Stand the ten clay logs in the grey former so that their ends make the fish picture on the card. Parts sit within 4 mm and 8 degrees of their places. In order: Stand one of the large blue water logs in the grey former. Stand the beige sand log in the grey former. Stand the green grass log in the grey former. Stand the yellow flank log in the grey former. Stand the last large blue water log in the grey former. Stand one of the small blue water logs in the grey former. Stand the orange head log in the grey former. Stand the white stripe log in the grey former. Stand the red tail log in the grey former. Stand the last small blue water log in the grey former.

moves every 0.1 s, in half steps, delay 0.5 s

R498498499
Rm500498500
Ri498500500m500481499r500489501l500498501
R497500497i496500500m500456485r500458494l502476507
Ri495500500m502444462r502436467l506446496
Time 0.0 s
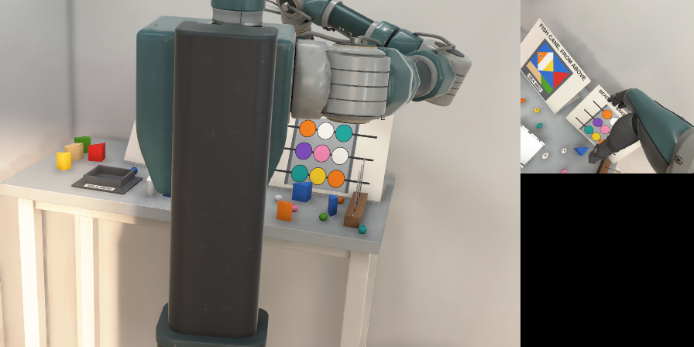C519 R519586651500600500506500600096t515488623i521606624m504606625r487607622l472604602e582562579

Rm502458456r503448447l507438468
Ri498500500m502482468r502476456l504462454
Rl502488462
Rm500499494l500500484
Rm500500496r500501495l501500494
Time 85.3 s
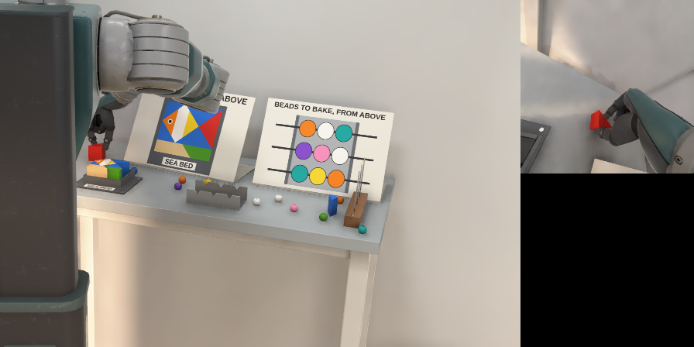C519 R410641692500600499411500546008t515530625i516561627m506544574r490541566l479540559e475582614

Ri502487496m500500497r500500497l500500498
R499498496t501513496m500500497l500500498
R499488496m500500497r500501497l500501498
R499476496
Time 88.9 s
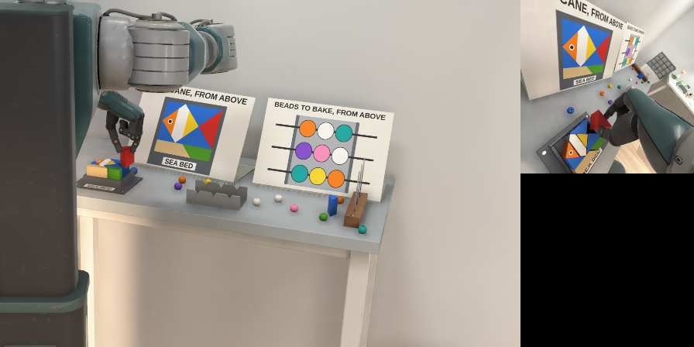C519 R433630652502600500599498512007t515531625i516561626m507545563r490542556l478541551e479564617

hold
R494500499502500500500
R489502499504500499500e486490503
R487502499504500499500e483484504
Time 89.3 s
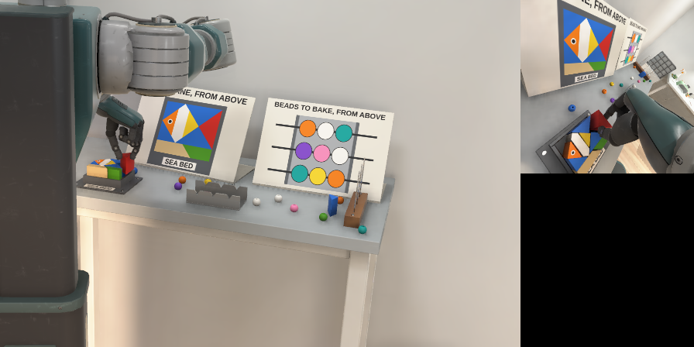C519 R433633652502600499599498512007t515531625i516561626m507545563r490542556l478541551e478563618

R489500499504500499500e486486503
R494502499e488494503
R496504499e492502502
R498504499
R497506497
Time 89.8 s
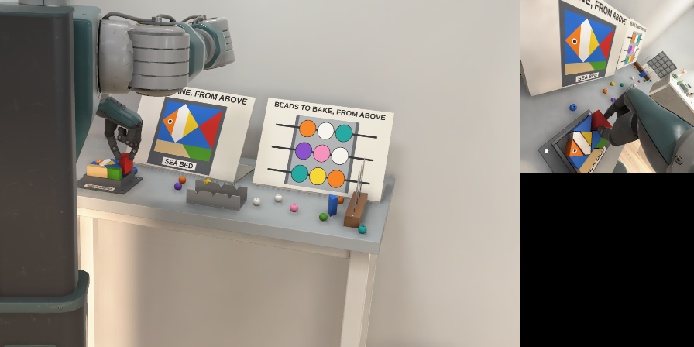C519 R432633652503600501599497512007t515531625i516561626m507545563r490542556l478541551e477562618

R498508499
R498510499
hold
Rt502512496r500501500l500501500
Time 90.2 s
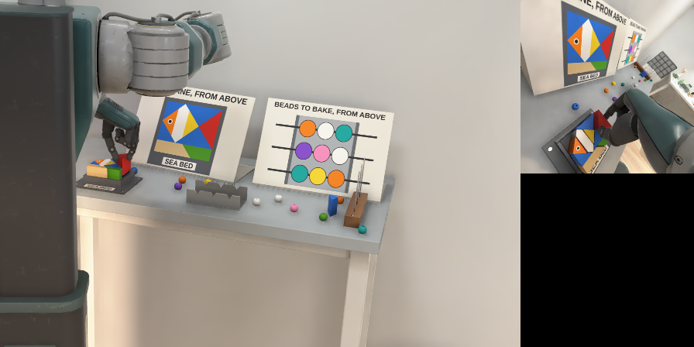C519 R431634653503600502599497512007t515531625i516561626m507545563r490542556l478541551e475560619

hold
hold
R499500496t501506499i501493498
Rt499500500i500500501r500499500l500499500
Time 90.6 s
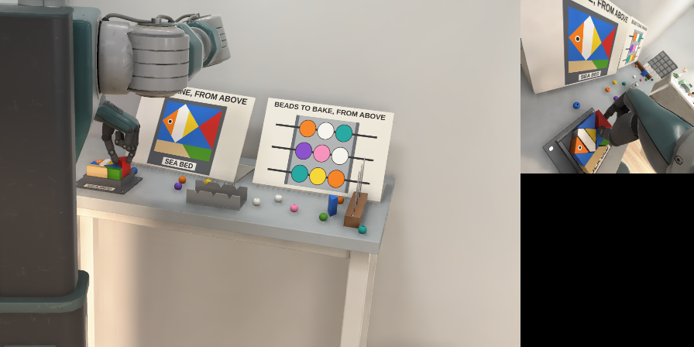C519 R431636653503600502599497512007t515531625i516561626m507545563r490542556l478541551e475562619

Rt500499500i500501500
Rt500499500i500502500
R498498499t500498500i500502499
R498494499t500498500
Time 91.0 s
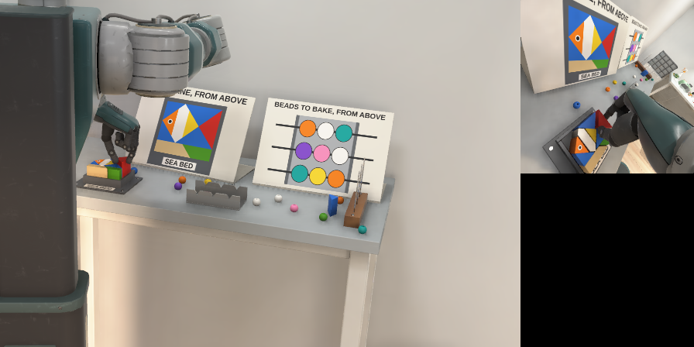C519 R431636653503600502599497512007t516531624i516561626m507545563r490543556l478542551e475562618

R501488498t500492500i500508499m500498503r500500503l500500502
R507484496t500495500m500499503r500499504l501499503e502480501
R531484490498498499500m500499507r500497504l501498506
R556486484496496499500i499501500m500499507r500499506e548466492
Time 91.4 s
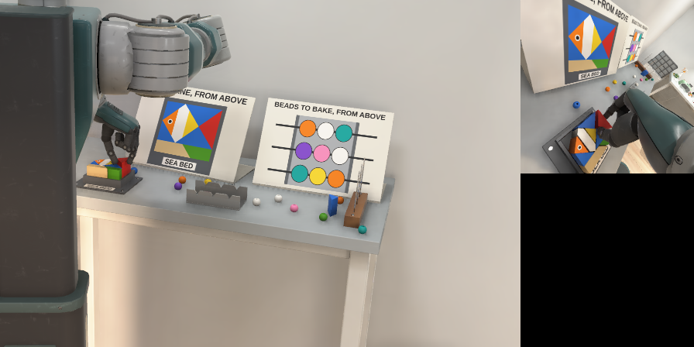C519 R431636653503600502599497512010t516529625i516563626m507545563r490542556l478541551e475562618

R593492475492494500500m499500506l500500503e582474482
R617496471489492499500m499500504l500500502
R630500466487490499500m500500502r500500502
R630500466487488499500m500500502e611482448
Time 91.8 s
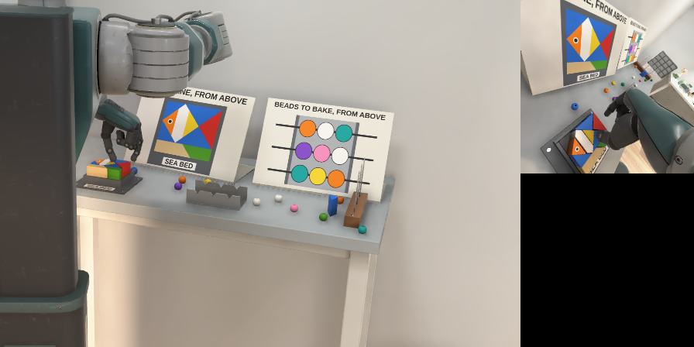C519 R432634653503600502599497512019t515523625i516570625m507544566r490541559l478541553e475560618

R630498466487488497500l501500501e603480442
R630498466489490497500r500500501e597484435
R632500466489490497500
R632498466489490497500l500500501
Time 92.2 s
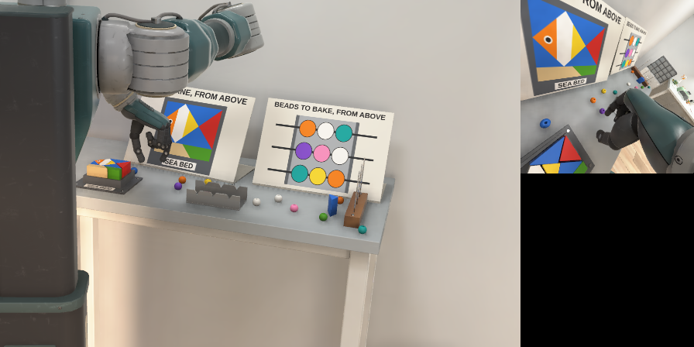C519 R452633648503600496598497517019t515523625i515570626m506543573r490541564l478540558e490555615

R632498466489490497500
R630498466489488497500
R632498466488488495500
R630498466488490495500
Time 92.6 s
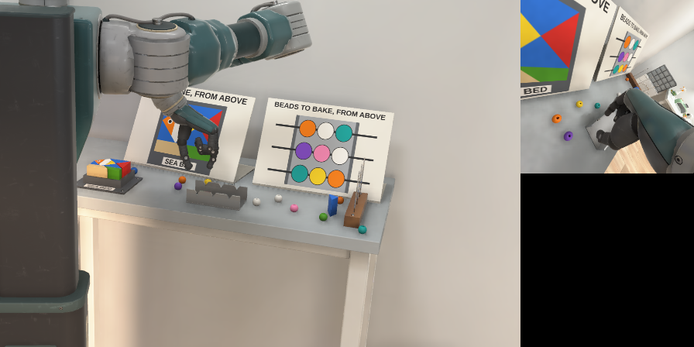C519 R482633640505599487597499526018t515523625i515570626m506543574r490540566l479539559e517551599

R630500466488490495500
R630500466488490495500
R624500467490490494500
R612502470493490496500
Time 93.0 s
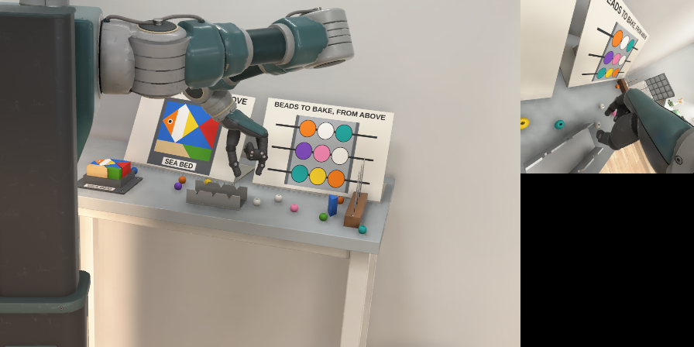C519 R505633634507598480594499533018t515523625i515570626m506543574r490540566l479539560e530551586

R581508478493492498500
R552516485495496497500
R521516495
R505512497
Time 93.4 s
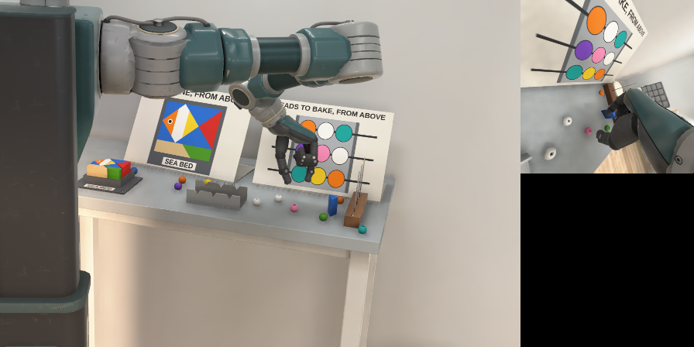C519 R532633627512595472592500539018t515523625i515570626m506543574r490540566l479539560e541554567

hold
hold
hold
R498506499500498500500t500506500i500494500
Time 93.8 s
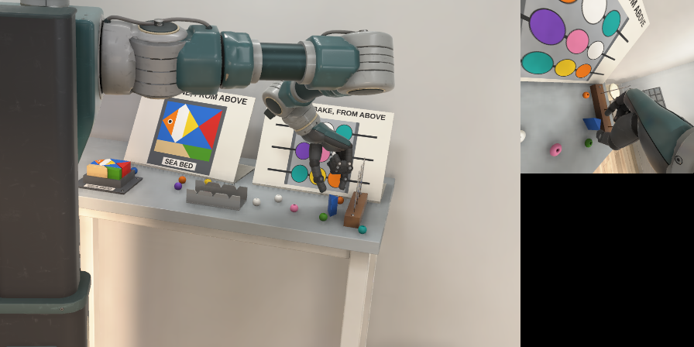C519 R548636623515594469590500543018t515523625i515570626m506543574r490540566l479539560e545556556

R496516499
R498520499i500494500
R498516499t500505500i501494500
R498510499t500504500i501494500
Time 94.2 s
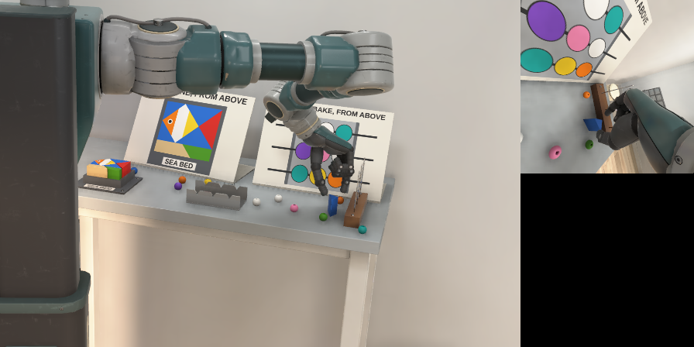C519 R548636623515594469590500543018t515523625i515570626m506543574r490540566l479539560e545556556

Rt500504500i501494500
Rt499505500i500494500
Rt500501500i500498500
Rt500505498i500494498m500500499r500500499l500500499
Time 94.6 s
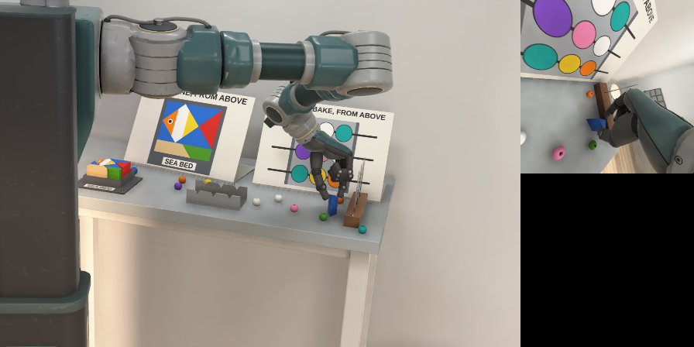C519 R548640623515594469590500544010t516529625i515564626m506543574r490540566l479539560e544556557

Rt501507497i501493497m500500497r500500497l500500497
Rt501510497i502492497l501500497
Ri501492498m500500497r500500497
Rm500500497r500500497l501501498
